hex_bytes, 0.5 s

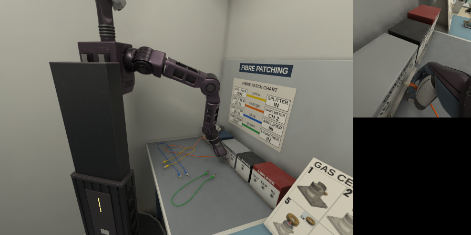R 286 537 827, 33 83 45, 34 34 -88, 0, tips 14 30 90, 16 46 92, 6 38 53, -9 37 47, -18 35 43. Base. Camera 576, 0 34 94, 100 -1 0

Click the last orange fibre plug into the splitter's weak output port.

84C7D782673C7CA994FE7800800800800800800800800800800800800800800800800800800
